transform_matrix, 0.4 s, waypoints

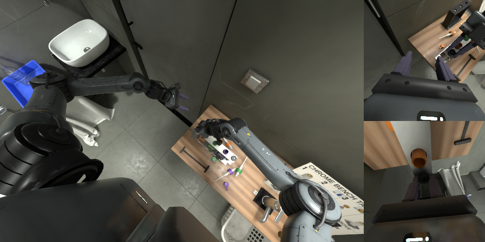R 427 102 1042, -1 43 -90, -100 -1 0, 27. L 469 240 1115, 47 -57 -67, -77 -64 0, 61. Base. Camera 200 34 1815, 24 21 -95, 66 -76 0
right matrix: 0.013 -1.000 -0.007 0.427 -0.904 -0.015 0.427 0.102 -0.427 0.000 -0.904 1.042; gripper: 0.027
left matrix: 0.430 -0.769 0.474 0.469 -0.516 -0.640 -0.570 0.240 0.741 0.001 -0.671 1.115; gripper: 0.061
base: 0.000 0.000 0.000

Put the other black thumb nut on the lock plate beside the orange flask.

right matrix: 0.011 -1.000 -0.008 0.427 -0.904 -0.014 0.427 0.102 -0.427 0.002 -0.904 1.042; gripper: 0.039
left matrix: 0.430 -0.769 0.474 0.469 -0.516 -0.640 -0.570 0.240 0.741 0.001 -0.672 1.115
